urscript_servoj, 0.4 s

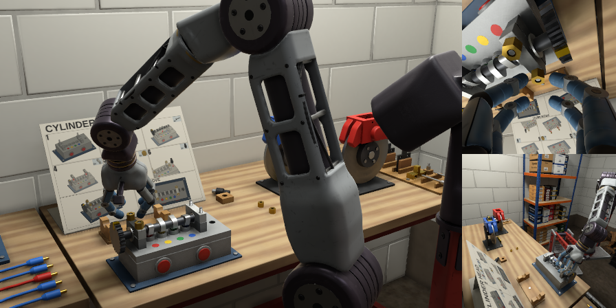R joints 39 12 117 -38 40 -8, 656 -396 141, -2 -48 -88, 100 -6 1, 27, tips 18 -21 147, 18 21 147, -18 21 147, -18 -22 146. Torso joints 277. Base. Camera 550 650 591, -11 -95 -30, -99 12 -1
servoj([0.6722, 0.2014, 2.0459, -0.6552, 0.6964, -0.1411])
rq_move(201)
set_thumb([0.018, -0.021, 0.147])
set_index([0.018, 0.021, 0.147])
set_middle([-0.018, 0.021, 0.147])
set_ring([-0.018, -0.022, 0.146])
set_torso([0.277])
set_base([0.000, 0.000, 0.0000])

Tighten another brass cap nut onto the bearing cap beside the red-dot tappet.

servoj([0.6775, 0.1944, 2.0598, -0.6542, 0.6679, -0.1831])
rq_move(255)
set_thumb([0.018, -0.011, 0.147])
set_index([0.018, 0.013, 0.147])
set_middle([-0.018, 0.012, 0.147])
set_ring([-0.018, -0.015, 0.146])
